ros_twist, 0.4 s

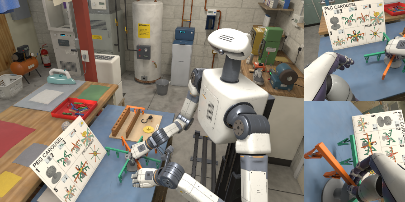R 453 -117 107, 14 -43 -89, 96 27 3, 5, tips 14 37 124, 23 57 125, 6 57 125, -10 43 56, -22 42 51. L 428 122 228, -18 -47 -87, -93 36 1, 96, tips 15 12 123, 21 -106 124, 4 -106 125, -13 -107 122, -28 -104 102. Base. Camera 559 777 1016, -18 -84 -51, -98 21 1

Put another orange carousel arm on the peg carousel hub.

right_twist: {linear: {x: 0.000, y: 0.000, z: -0.009}, angular: {x: 0.00, y: 0.00, z: 0.00}}
right_gripper: {position: 0.000}
right_thumb: {thumb_x: -0.001, thumb_y: -0.012, thumb_z: 0.005}
right_index: {index_x: 0.003, index_y: 0.007, index_z: 0.004}
right_middle: {middle_x: 0.001, middle_y: 0.005, middle_z: 0.004}
right_ring: {ring_x: 0.000, ring_y: 0.000, ring_z: 0.000}
right_little: {little_x: 0.000, little_y: 0.000, little_z: 0.000}
left_twist: {linear: {x: 0.000, y: 0.000, z: 0.000}, angular: {x: 0.00, y: 0.00, z: 0.00}}
left_gripper: {position: 0.096}
left_thumb: {thumb_x: 0.000, thumb_y: 0.000, thumb_z: 0.000}
left_index: {index_x: 0.000, index_y: 0.000, index_z: 0.000}
left_middle: {middle_x: 0.000, middle_y: 0.000, middle_z: 0.000}
left_ring: {ring_x: 0.000, ring_y: 0.000, ring_z: 0.000}
left_little: {little_x: 0.000, little_y: 0.000, little_z: 0.000}
cmd_vel: {linear: {x: 0.000, y: 0.000}, angular: {z: 0.000}}
